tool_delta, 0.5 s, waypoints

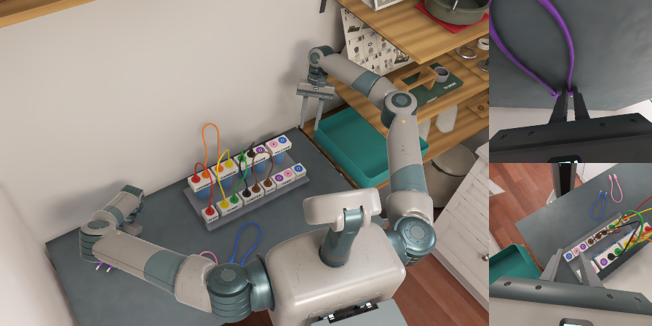R 281 1246 1176, -7 92 -38, -98 0 18, 40. L -421 1542 760, -29 75 -60, 90 0 -44, 13. Base. Camera 1559, 3 78 62, 100 -3 0

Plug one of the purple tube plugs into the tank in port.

R500500500 L482501479500500500487 B500500500
